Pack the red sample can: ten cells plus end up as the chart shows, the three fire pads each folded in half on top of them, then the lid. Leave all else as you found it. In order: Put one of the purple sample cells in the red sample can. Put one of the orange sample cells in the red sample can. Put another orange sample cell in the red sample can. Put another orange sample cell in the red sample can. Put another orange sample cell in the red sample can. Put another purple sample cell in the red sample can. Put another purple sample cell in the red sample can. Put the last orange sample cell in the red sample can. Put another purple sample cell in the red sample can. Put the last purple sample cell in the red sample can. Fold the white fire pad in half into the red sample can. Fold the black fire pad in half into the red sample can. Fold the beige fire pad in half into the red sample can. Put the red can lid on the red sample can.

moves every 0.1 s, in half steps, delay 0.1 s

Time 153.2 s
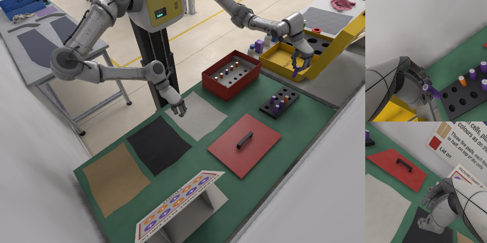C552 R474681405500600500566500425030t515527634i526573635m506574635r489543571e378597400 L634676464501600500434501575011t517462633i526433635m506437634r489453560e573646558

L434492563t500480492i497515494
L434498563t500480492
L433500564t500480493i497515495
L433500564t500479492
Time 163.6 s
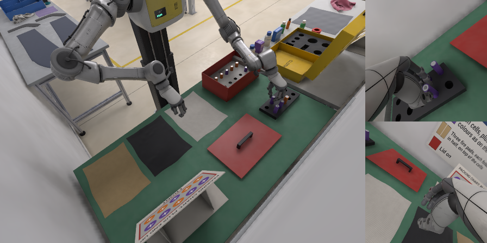C552 R473681405500600500566500425030t515527634i526573635m506574635r489543571e378597400 L607710442500600500434500575011t516462633i527434635m506436635r489457565e554658542

L499486503t501479492i497513495r500499497
L499476503t501480493m500510496
L499470503t501480493i497512496r500499498
L500464504t501481493
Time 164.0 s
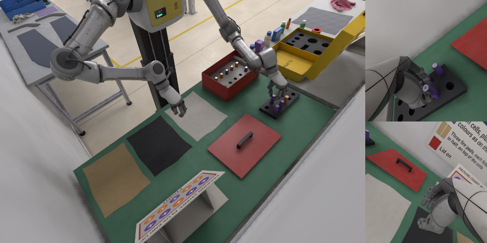C552 R474681405500600500566500425030t515527634i526573635m506574635r489543571e378597400 L607707442500600500434500575011t516463634i526434635m506436635r489456562e554658542

L502460503t501480493m500509496r500499499
L501450502t501481493r500498499
L499436503t501481493
L495424507t501481494i498511496
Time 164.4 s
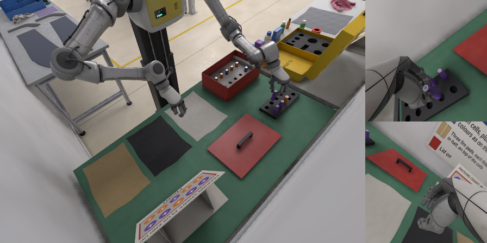C552 R473681405500600500566500425030t515527634i526573635m506574635r489543571e378597400 L607698443500600500434500575011t516463634i526434635m506436635r489454560e556657543

L491416517t501481494e523486508
L485418529t501481493e522490518
L477428545t501481493
L469444559t501482493m500508496
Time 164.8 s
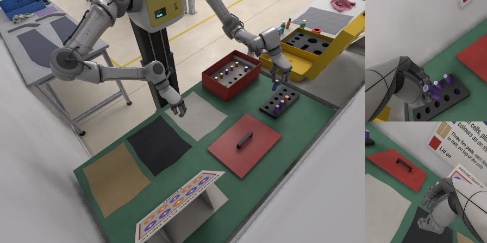C552 R473681405500600500566500425030t515527634i526573635m506574635r489543571e378597400 L604681447500600500434501575011t516463634i526434635m506436635r489453560e559655546

L463462569t501482494
L458478577t501482494
L458490579t501481493m500509496
L456496580t501481493i497511496
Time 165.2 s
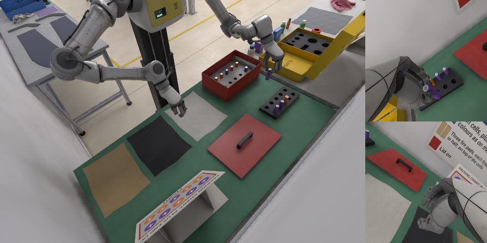C552 R473681405500600500566500425030t515527634i526573635m506574635r489543571e378597400 L596674461501600499434501575012t516463634i526434635m507436635r489453560e558658557

L456500580t501481493
L457502582t501481493
L458500579t501480493i498512496
L458500579t501480493
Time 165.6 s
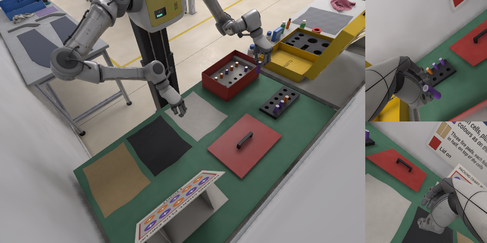C552 R474681405500600500566500425030t515527634i526573635m506574635r489543571e378597400 L587674478501600500434501575012t516463634i526434635m507436635r489453560e552663572

L456500580t501480493
L456506580t501480493
L457514578t501481493e460500580
L462532570t501481493m499509496
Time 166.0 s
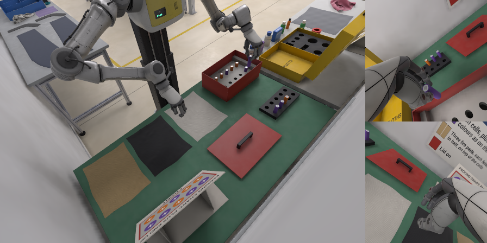C552 R474681405500600500566500425030t515527634i526573635m506574635r489543571e378597400 L577675496500600500434501575012t516463634i527434635m507436635r489453560e541665592

L470554556t501481493i497511496
L480568537t501481493
L489568518t501481493
L497558506t501480493i498512496
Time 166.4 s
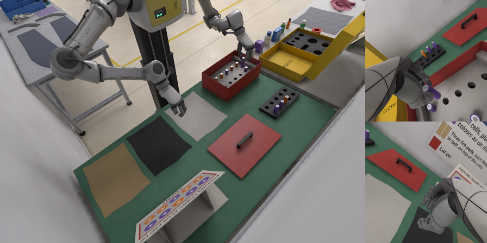C552 R473681405500600500566500425030t515527634i526573635m506574635r489543571e378597400 L572686504500600500434500575012t516463634i526434635m506436635r489453560e533665602

L499546503t501480493
L499534503t501480493
L498526504t500480493
L498516504t500481493
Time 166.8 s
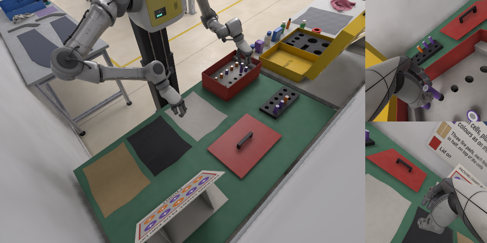C552 R474681405500600500566500425030t515527634i526573635m506574635r489543571e378597400 L572696505500600500434500575011t516463634i526434635m506436635r489453560e528665604

Lt500481493
Lt500481493
Lt500481493
Lt500481493
Lt500481493
Lt500481493
L500502500t500481493
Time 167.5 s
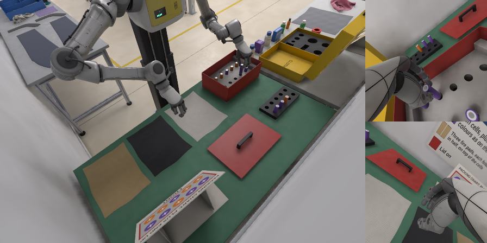C552 R474681405500600500566500425030t515527634i526573635m506574635r489543571e378597400 L572697505500600500434500575011t516463634i526434635m506436635r489453560e527666605

L500506500t500481493
L500506500t500481493
L499508503t500481493
L499508503t500481493
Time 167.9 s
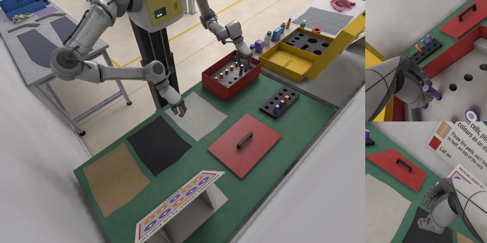C552 R474681405500600500566500425030t515527634i526573635m506574635r489543571e378597400 L572698504500600500434500575011t516463634i526434635m506436635r489453560e526666604

L499508503t500481493
L498508501t500481493
L498508501t500481493
L499512503t500481493
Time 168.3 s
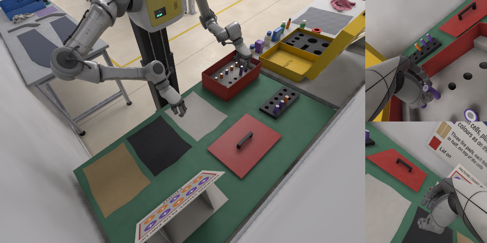C552 R474681405500600500566500425030t515527634i526573635m506574635r489543571e378597400 L572701504500600500434500575011t516463634i526434635m506436635r489453560e526666604

L499516503t500481493
L499520503t500481493
L499522503t499481493
L499522503t499481493
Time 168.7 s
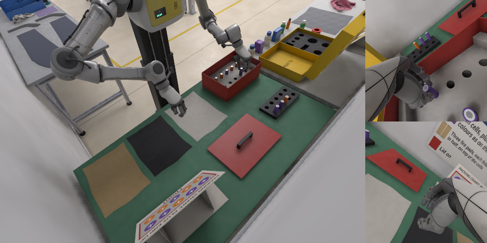C552 R474681405500600500566500425030t515527634i526573635m506574635r489543571e378597400 L572705504500600500434500575011t516463634i526434635m506436635r489453560e524666605

L498520501t499481493
L499516503t499481493
L501512502t499481493
Lt499481493
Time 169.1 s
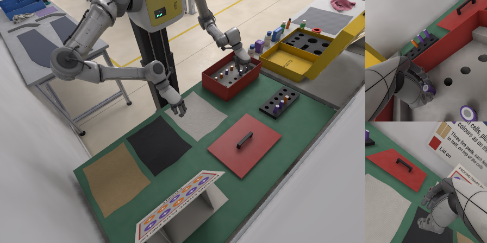C552 R474681405500600500566500425030t515527634i526573635m506574635r489543571e378597400 L572709504500600500434500575011t516463634i526434635m506436635r489453560e523667604

Lt499481493
Lt499481493
Lt499481493
Lt499486496i498510497m500506498
Lt500495499i499503499m500502499
Lt500501500i500499500m500499500
hold
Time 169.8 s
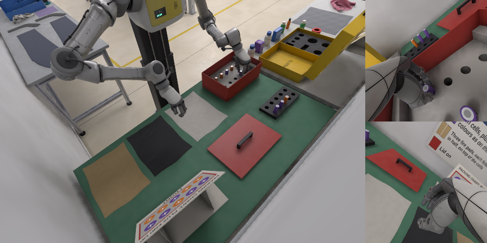C552 R474681405500600500566500425030t515527634i526573635m506574635r489543571e378597400 L572709504500600500434500575014t516464634i526433636m506435635r489453560e523667604

Li500499500m500499500
Lt500500499i500499500m500499500
Lt500502500i500497500m500497500
Lt499506500i500495500m500494500r500501503
Li499496500r500503506
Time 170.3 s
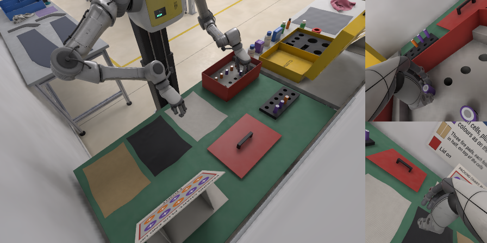C552 R474681405500600500566500425030t515527634i526573635m506574635r489543571e378597400 L572709504500600500434500575018t516466634i527431636m506432635r489453560e523667604

Li499498500r500503507
Lr500502507
hold
Lr500500503
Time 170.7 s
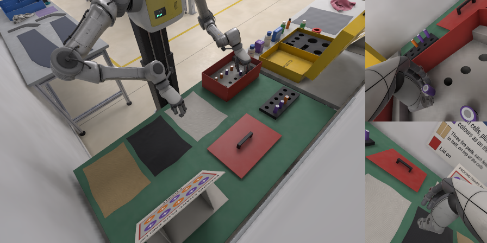C552 R474681405500600500566500425030t515527634i526573635m506574635r489543571e378597400 L572709504500600500434500575027t515471634i526427636m506428635r489456568e523667604

Lr500500502
Lm501500500
hold
hold
L499500503
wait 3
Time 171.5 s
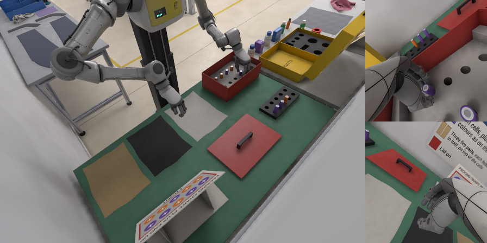C552 R474681405500600500566500425030t515527634i526573635m506574635r489543571e378597400 L572709504500600500434500575027t515471634i526427636m507428635r489457571e522667604

L501490502
L499478503
L499462503
L500446500
L502428496
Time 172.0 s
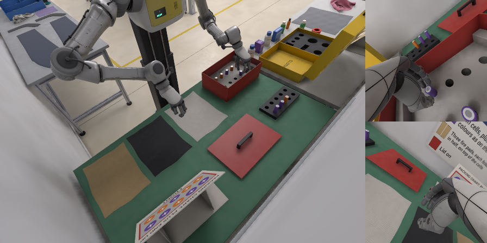C552 R474681405500600500566500425030t515527634i526573635m506574635r489543571e378597400 L572705505500600500434500575027t515471634i526427636m507428635r489457571e524666605

L508418491
L524424473
L540440452
L553464435
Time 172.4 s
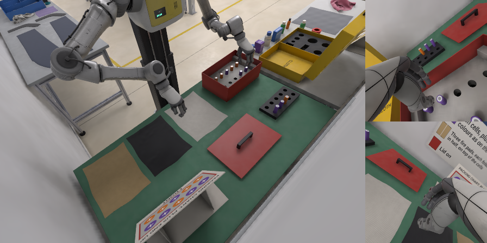C552 R473681405500600500566500425030t515527634i526573635m506574635r489543571e378597400 L575690502500600500434500575027t515471634i526427636m507428635r489457571e532666600

L560486427
L561496426
L560496427e554486428
L560496427
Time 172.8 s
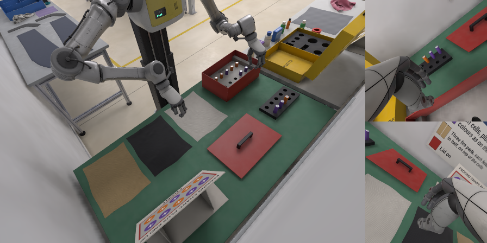C552 R474681405500600500566500425030t515527634i526573635m506574635r489543571e378597400 L589685484499600501434499575027t515471634i526427636m507428635r489457571e548664580

L562498428
L561500426
L561498426
L561498426
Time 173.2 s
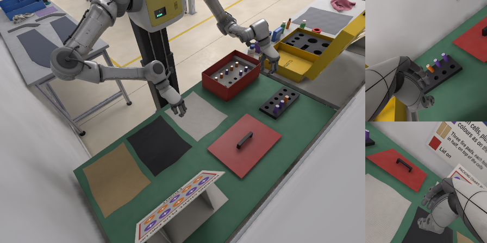C552 R474681405500600499566500425030t515527634i526573635m506574635r489543571e378597400 L600685470499600501434499575027t515471634i526427636m507428635r489457571e555661568

L561498426
L561500426
L560506427
L555528434
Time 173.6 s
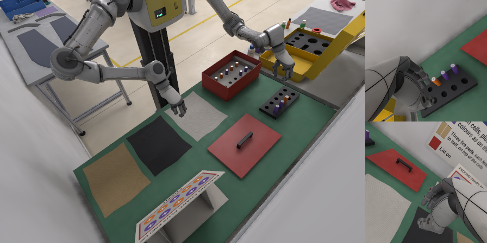C552 R474681405500600500566500425030t515527634i526573635m506574635r489543571e378597400 L615685452499600501434498576027t515471634i526427636m507428635r489457571e563652546

L547550446
L530566467
L514572485
L503562498
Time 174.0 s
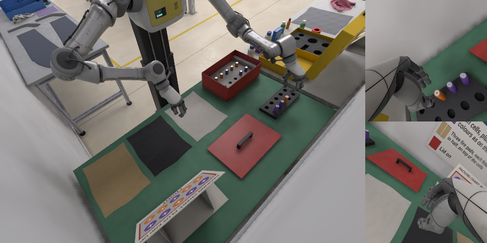C552 R474681405500600500566500425030t515527634i526573635m506574635r489543571e378597400 L624697441499600501434498575027t515471634i526427636m507428635r489457571e563649536

L499548503
L498538505
L498530505
L499524503
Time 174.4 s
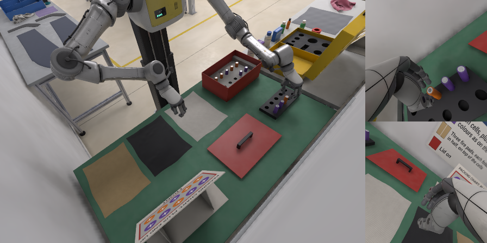C552 R473681405500600500566500425030t515527634i526573635m506574635r489543571e378597400 L624706441499600501434499575027t515471634i526427636m507428635r489457571e562650535

L498520501
L499510503
L499502503
hold
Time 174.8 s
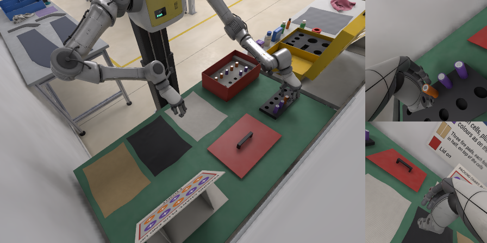C552 R474681405500600500566500425030t515527634i526573635m506574635r489543571e378597400 L624710441500600500434500575027t515471634i526427636m507428635r489457571e560650534

hold
Li500503500m500502500
Lt501496501i500506500m500505500
Lt501493501i500506500m500505500
Lt501496500i500506500m500506500
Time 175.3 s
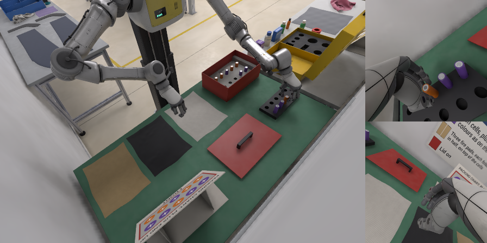C552 R474681405500600500566500425030t515527634i526573635m506574635r489543571e378597400 L624710441500600500434500575024t515471634i526430636m507430636r489457571e560650534

Lt501495500i500505500m500505500
Lt500495499i499503499m499502499
Lt501487496i499506497m499504497r500500497
Lt502481493i498508496m499506496
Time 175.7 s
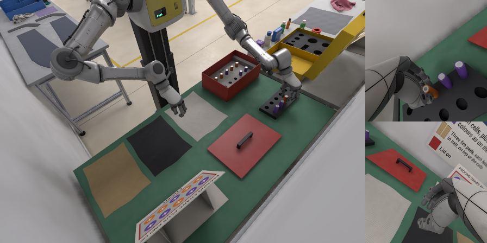C552 R474681405500600500566500425030t515527634i526573635m506574635r489543571e378597400 L624710441500600500434500575015t516466635i526435636m507435636r489457571e560650534

Lt501484495m500505498r500500497
Lt501483495i498511497m500506498r500500497
Lt501481493i498513496m500507497r500500497
Lt501481493m500508497r500500497
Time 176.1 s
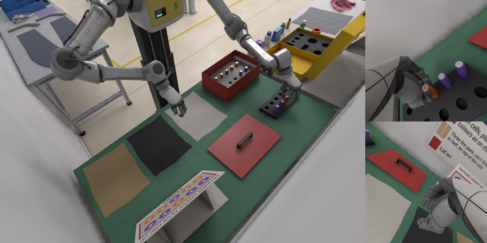C552 R474681405500600500566500425030t515527634i526573635m506574635r489543571e378597400 L624710441500600500434500575012t516463634i526433635m506435634r489457568e560650534

Lt501482494i498512496m500507497r500500497
L499496503t501484494m500506497r500499497
L499488503t500485494i498511496r500499497
L499480503t500485495m500506498
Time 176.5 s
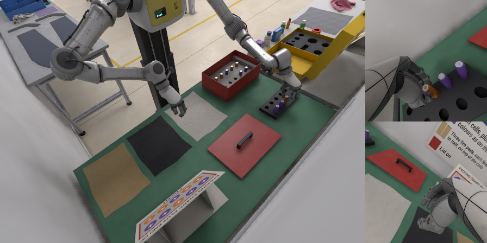C552 R474681405500600500566500425030t515527634i526573635m506574635r489543571e378597400 L624710441500600500434500575012t516463634i526434636m507436634r489456564e560650534

L499472503t500485495m500505498r500499498
L498468504t501482494i498511496m500506498
L498462504t501479493i498512496m499507497r500499499
L499454503t501477491i497514495m499508496r499498499
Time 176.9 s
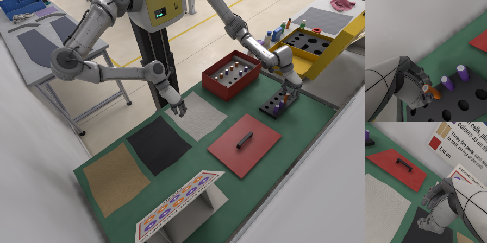C552 R474681405500600500566500425030t515527634i526573635m506574635r489543571e378597400 L624704441500600500434500575012t516464634i526434635m507436634r489455561e562650535

L499440503t501476491m499509496
L498428504t501477491
L490420510t501478492m500508497e521488513
L481416520t501478492
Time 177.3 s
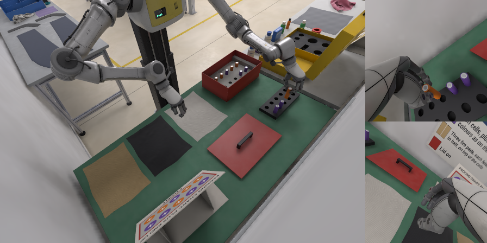C552 R474681405500600500566500425030t515527634i526573635m506574635r489543571e378597400 L624693441500600500434500575011t516463634i526434635m506436634r488453560e564649537

L468424532t501478492
L455436542t500479492m500507497
L445454552t500479492i498514495
L439472558t500480492i498513495
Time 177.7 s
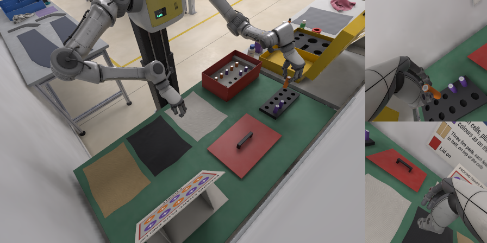C552 R474681405500600500566500425030t515527634i526573635m506574635r489543571e378597400 L618678447501600500434501575011t516463634i526434635m506436634r488453560e566650544

L433488561t500480492
L432496562t500480493m500506497
L432500562t500480493
L432500562t500479492i497514495m500507497
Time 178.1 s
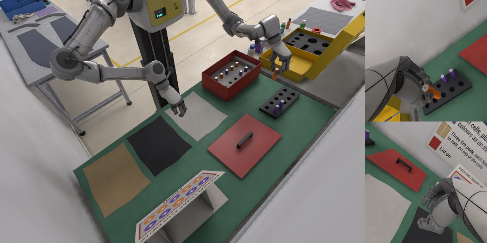C552 R473681405500600500566500425030t515527634i526573635m506574635r489543571e378597400 L604674459501600500434501575011t516463633i526434635m506436634r488453560e560657556

L432500562t500478492
L433500564t500478492
L432500562t500478492
L432500562t500478492
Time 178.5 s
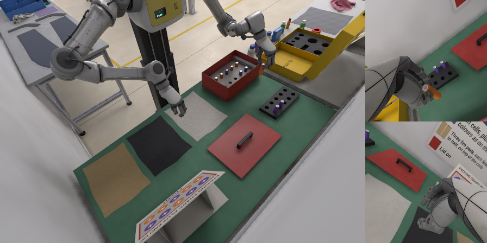C552 R474681405500600500566500425030t515527634i526573635m506574635r489543571e378597400 L590674472501600500434501575011t516463634i526434635m507436634r488453560e552663568

L432500562t500478492e464514555
L432502562t499479492e463512556
L433510561t499479492e456512557
L437520559t499479492
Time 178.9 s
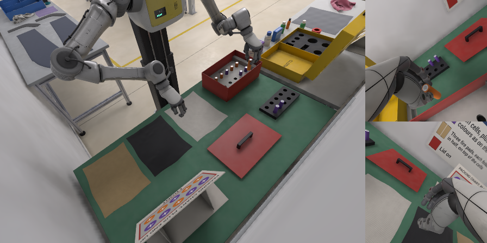C552 R474681405500600500566500425030t515527634i526573635m506574635r489543571e378597400 L574674486501600500434501575011t516463634i526434635m507436634r488453560e541667583

L445542549t499479492
L457562538t499479492
L476570523t499479492
L490568510t499479492
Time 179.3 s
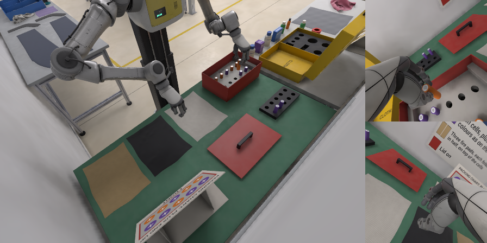C552 R473681405500600500566500425030t515527634i526573635m506574635r489543571e378597400 L564682495500600500434500575011t516463634i526434635m507436634r488453560e532668593

L498556505t499479492
L499542503t499479492
L499530503t499479492
L499520503t499479492
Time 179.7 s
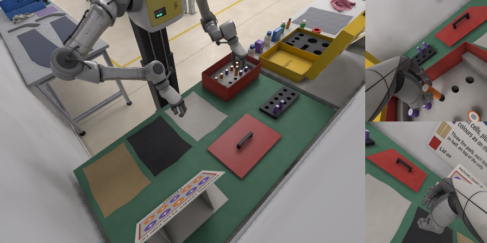C552 R474681405500600500566500425030t515527634i526573635m506574635r489543571e378597400 L563695496500600501434499575011t516463634i526434635m507436634r488453560e526668597

L498510504t499479492i497515495
Lt499479492
Lt498479492
Lt498479492
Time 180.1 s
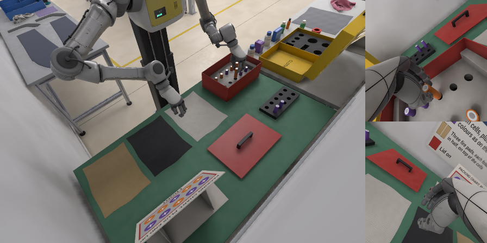C552 R474681405500600500566500425030t515527634i526573635m506574635r489543571e378597400 L563698496500600500434500575011t516463634i526434636m507436634r488453560e525669598

Lt498480493m500506498
L500502500t498480493i497514495
L502506499t498480493
L501506502t498481493
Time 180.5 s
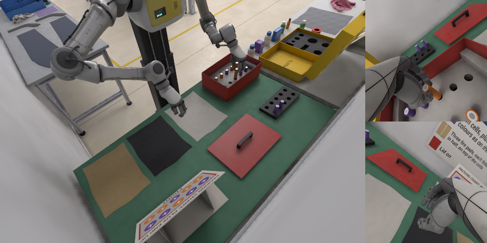C552 R474681405500600500566500425030t515527634i526573635m506574635r489543571e378597400 L563698496500600500434500575012t516463634i526434636m507436635r488453560e525669598

L501506502t498481494
L499508503t498481494m500505498
L499508503t498481494i497513495
L499508503t497482493
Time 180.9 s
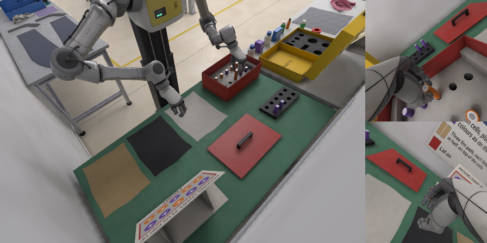C552 R474681405500600500566500425030t515527634i526573635m506574635r489543571e378597400 L563700496500600500434500575012t516464634i526434636m507436635r488453560e524669598

L499508503t497483494m500504498
L499512503t497483494
L501516502t497482494i498513495
L501520502t497481493m500505498
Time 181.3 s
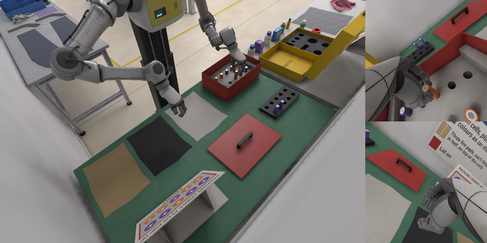C552 R474681405500600500566500425030t515527634i526573635m506574635r489543571e378597400 L563703496500600500434500575012t516464634i525434635m507436634r488453560e523669598

L499522503t497481493
L499522503t497480493i498514495
L499520503t497480493
L499516503t497480493
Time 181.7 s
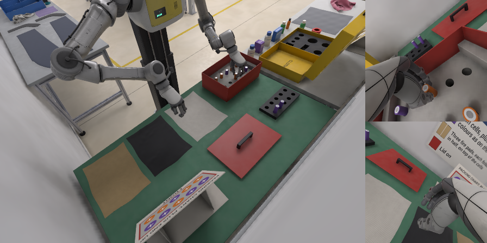C552 R474681405500600500566500425030t515527634i526573635m506574635r489543571e378597400 L563708496500600501434500575012t516463634i526434635m507436635r488453560e522669599

L499510503t497480493
Lt497481493
L500500500t497481493
Lt497481493
Lt497481493
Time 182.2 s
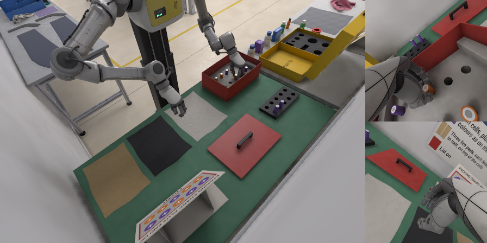C552 R473681405500600500566500425030t515527634i526573635m506574635r489543571e378597400 L563710496500600500434500575012t516463634i526435635m507436635r488453560e521669599

L499500503t497486495i498510496m500504498
Lt499495499i499504499m500501500
Lt500501500i500499500m500499500
hold
Li500499500m500499500
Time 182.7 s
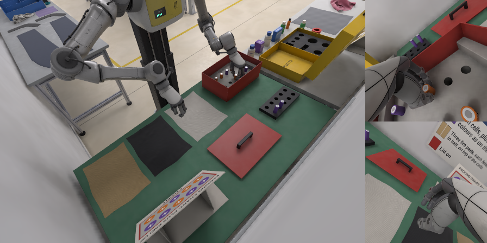C552 R473681405500600500566500425030t515527634i526573635m506574635r489543571e378597400 L563710496500600500434500575014t516465634i527433636m507435635r488453560e521669599

Lt500501500i500499500m500499500
Lt500502500i500497500m500497500
Lt499505500i499495500m500493500r500502503
Lm500494500r500501505
Lr501501506
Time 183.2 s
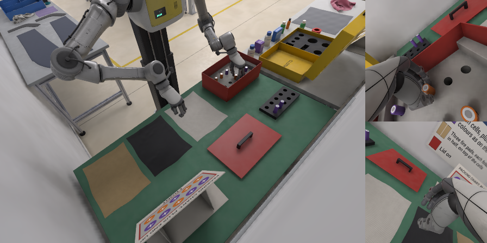C552 R474681405500600500566500425030t515527634i526573635m506574635r489543571e378597400 L563710496500600500434500575023t515469634i526429636m507430635r488454562e521669599

Lr501501506
Lr500501505
Lr500502504
Lr500501503
